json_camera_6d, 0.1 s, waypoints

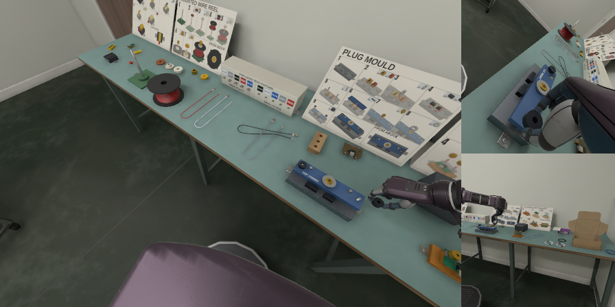R 414 135 492, 0 54 84, -78 -52 34, 12, tips 13 22 104, 14 56 105, 5 38 52, -9 36 47, -18 35 43. Base. Camera 601, 0 -55 -83
{"arm": {"position": [0.414, 0.135, 0.492], "rotation": [-0.620, 0.657, -0.429, -0.785, -0.521, 0.335], "gripper": 0.012, "thumb": [0.013, 0.022, 0.104], "index": [0.014, 0.056, 0.105], "middle": [0.005, 0.038, 0.052], "ring": [-0.009, 0.036, 0.047], "little": [-0.018, 0.035, 0.043]}, "base": [0.000, 0.000, 0.000]}

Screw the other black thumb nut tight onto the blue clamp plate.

{"arm": {"position": [0.400, 0.108, 0.500], "rotation": [-0.390, 0.770, -0.506, -0.921, -0.324, 0.216], "gripper": 0.000, "thumb": [0.014, 0.036, 0.100], "index": [0.015, 0.043, 0.101], "middle": [0.005, 0.037, 0.053], "ring": [-0.009, 0.036, 0.047], "little": [-0.018, 0.034, 0.044]}, "base": [0.000, 0.000, 0.000]}
